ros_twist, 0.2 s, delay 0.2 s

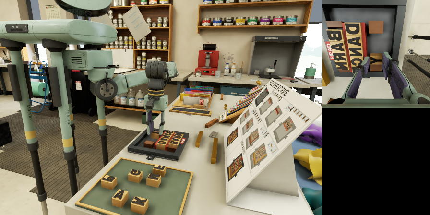R 533 -100 36, 0 0 -100, -100 0 0, 33. Base. Camera 787 -818 365, -29 91 -29, 95 31 2

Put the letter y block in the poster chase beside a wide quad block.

twist: {linear: {x: 0.002, y: 0.003, z: 0.002}, angular: {x: -0.01, y: 0.00, z: 0.00}}
gripper: {position: 0.048}
cmd_vel: {linear: {x: 0.000, y: 0.000}, angular: {z: 0.00}}
